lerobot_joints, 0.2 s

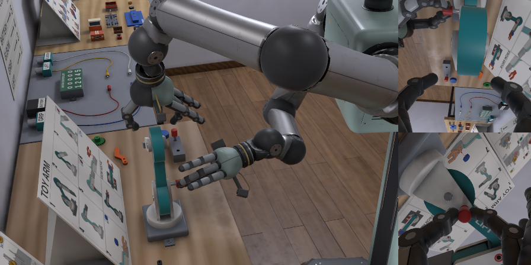R joints 26 5 -84 109 64 -41 -47, 509 169 117, 90 41 -16, -18 68 71, 10, tips 0 -15 144, 23 82 144, 0 13 146, -23 82 144. L joints 127 38 -113 96 -66 36 -14, 568 144 271, 6 -35 -94, 98 19 -1, 69, tips 0 44 144, 23 -102 129, 0 -43 145, -23 -103 129. Torso joints 664. Base. Camera 442 1162 876, 2 -85 -53, -100 0 -4
{"right_j1.pos": 26.5, "right_j2.pos": 4.6, "right_j3.pos": -84.2, "right_j4.pos": 108.9, "right_j5.pos": 64.1, "right_j6.pos": -40.7, "right_j7.pos": -46.6, "right_grip.pos": 8, "right_thumb_x.pos": 0.0, "right_thumb_y.pos": -15.2, "right_thumb_z.pos": 143.7, "right_index_x.pos": 23.0, "right_index_y.pos": 82.0, "right_index_z.pos": 143.7, "right_middle_x.pos": 0.0, "right_middle_y.pos": 12.9, "right_middle_z.pos": 145.5, "right_ring_x.pos": -23.0, "right_ring_y.pos": 81.9, "right_ring_z.pos": 143.7, "left_j1.pos": 127.2, "left_j2.pos": 38.3, "left_j3.pos": -113.2, "left_j4.pos": 96.2, "left_j5.pos": -66.0, "left_j6.pos": 36.1, "left_j7.pos": -14.2, "left_grip.pos": 55, "left_thumb_x.pos": 0.0, "left_thumb_y.pos": 44.2, "left_thumb_z.pos": 143.6, "left_index_x.pos": 23.0, "left_index_y.pos": -102.3, "left_index_z.pos": 129.1, "left_middle_x.pos": 0.0, "left_middle_y.pos": -42.7, "left_middle_z.pos": 144.6, "left_ring_x.pos": -23.0, "left_ring_y.pos": -102.6, "left_ring_z.pos": 129.2, "t1.pos": 664.1, "forward.pos": 0.0, "left.pos": 0.0, "turn_left.pos": 0.0}

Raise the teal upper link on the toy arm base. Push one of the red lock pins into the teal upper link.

{"right_j1.pos": 27.6, "right_j2.pos": 4.6, "right_j3.pos": -83.0, "right_j4.pos": 107.2, "right_j5.pos": 61.3, "right_j6.pos": -41.4, "right_j7.pos": -44.0, "right_grip.pos": 0, "right_thumb_x.pos": 0.0, "right_thumb_y.pos": 11.0, "right_thumb_z.pos": 129.4, "right_index_x.pos": 23.0, "right_index_y.pos": 81.7, "right_index_z.pos": 143.8, "right_middle_x.pos": 0.0, "right_middle_y.pos": -25.2, "right_middle_z.pos": 120.9, "right_ring_x.pos": -23.0, "right_ring_y.pos": 81.7, "right_ring_z.pos": 143.8, "left_j1.pos": 125.5, "left_j2.pos": 26.4, "left_j3.pos": -114.8, "left_j4.pos": 90.6, "left_j5.pos": -68.4, "left_j6.pos": 35.2, "left_j7.pos": -11.6, "left_grip.pos": 54, "left_thumb_x.pos": 0.0, "left_thumb_y.pos": 43.3, "left_thumb_z.pos": 143.0, "left_index_x.pos": 23.0, "left_index_y.pos": -101.9, "left_index_z.pos": 129.5, "left_middle_x.pos": 0.0, "left_middle_y.pos": -42.4, "left_middle_z.pos": 144.9, "left_ring_x.pos": -23.0, "left_ring_y.pos": -102.6, "left_ring_z.pos": 129.4, "t1.pos": 664.0, "forward.pos": 0.0, "left.pos": 0.1, "turn_left.pos": 0.0}
